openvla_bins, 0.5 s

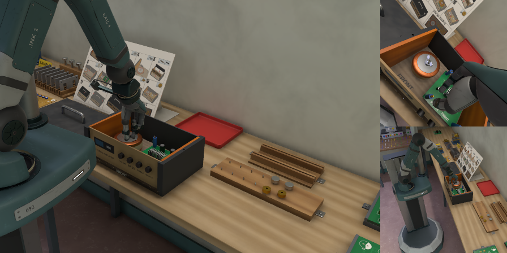R -181 27 1185, -18 95 25, 47 -14 87, 7, tips 15 30 124, 16 63 125, 7 42 72. Base. Camera 722, 5 -88 -48

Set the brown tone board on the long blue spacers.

129 113 120 128 128 128 20 128 128 128 128 128 128 127 129 129 128 128 128
